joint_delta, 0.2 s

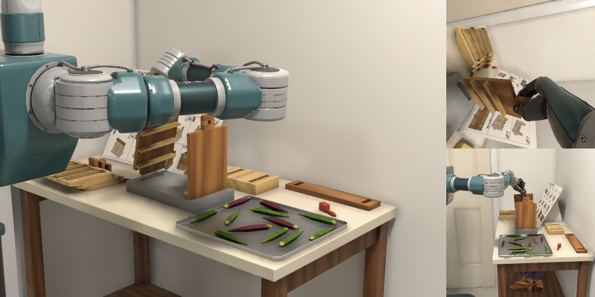R joints 88 24 -87 107 50 -36 -5, 550 177 1012, 68 24 -69, -12 97 22, 6, tips 18 40 125, 21 62 125, 4 60 124, -10 40 66, -22 39 59. Torso joints 630. Base. Camera -612 -1093 1342, 72 65 -25, 67 -74 0

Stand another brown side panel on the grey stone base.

R499495492495502502491494t500525489i499488496m501488494r500500500l500500500
